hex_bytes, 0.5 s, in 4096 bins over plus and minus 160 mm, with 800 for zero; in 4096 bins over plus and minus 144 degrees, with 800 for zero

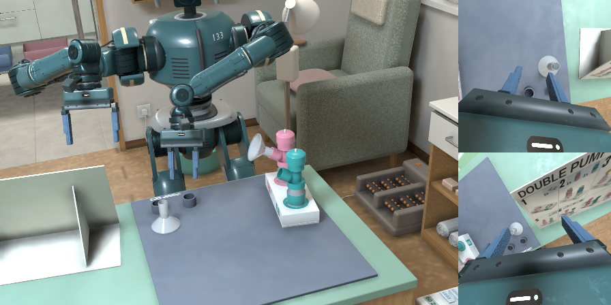R -368 596 1263, 0 95 -32, -100 1 2, 104. L -165 746 1327, -2 91 -42, -100 0 6, 50. Base. Camera 1673, -3 46 89, 100 6 0

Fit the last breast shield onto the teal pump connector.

8008008008008008000D88BBA49A317827FA9138AC800800800
